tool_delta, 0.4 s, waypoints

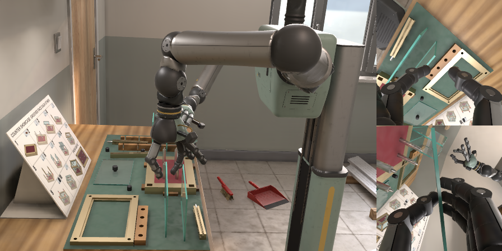R -13 479 1411, -14 8 -99, 49 -86 -14, 0, tips 0 -8 144, 23 8 146, 0 8 146, -23 8 146. L -32 437 938, 0 100 1, -79 0 -62, 26, tips 0 23 145, 23 -102 129, 0 -21 146, -23 -99 132. Base. Camera 656, 2 32 95, 100 -5 0

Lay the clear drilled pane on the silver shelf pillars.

R504506557503454528500t500519490i500488494m500488495r500489495 L500500500t500500500i500500500m500499500r500496496 B500500500
